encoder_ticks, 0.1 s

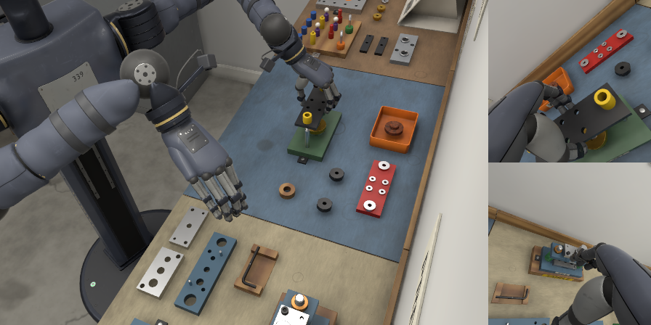R joints 103 10 -76 85 -115 97 -110, 574 37 312, 0 0 -100, 100 0 0, 96, tips 15 -12 123, 21 106 124, 4 106 125, -13 107 122, -28 104 102. L joints 102 102 -106 126 56 -63 53, 418 474 113, 1 1 -100, -93 -37 -2, 49, tips 16 -14 124, 24 -79 125, 7 -79 125, -10 -43 56, -22 -42 51. Torso joints 712. Camera 1002 -218 915, -54 40 -74, 68 73 -10
3219,2161,1187,3012,743,3151,799,96,15,-12,123,21,106,124,4,106,125,-13,107,122,-28,104,102,3209,3214,848,3477,2685,1326,2650,49,16,-14,124,24,-79,125,7,-79,125,-10,-43,56,-22,-42,51,712

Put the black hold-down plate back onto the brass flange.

3219,2163,1188,3014,743,3151,800,96,15,-12,123,21,106,124,4,106,125,-13,107,122,-28,104,102,3189,3210,827,3473,2654,1357,2673,35,20,-58,109,21,-55,120,6,-56,118,-10,-42,56,-21,-42,51,713
